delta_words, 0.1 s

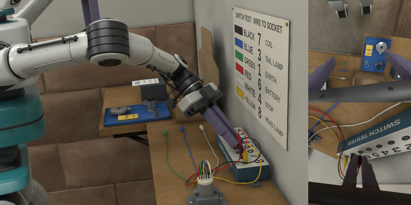R 170 430 878, 54 71 -46, 65 0 76, 11. L -214 156 1208, 0 100 0, -34 0 94, 128. Camera 507, -3 33 94, 100 10 0

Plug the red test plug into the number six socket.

R down 9 tipaway 0 close 10 L right 0
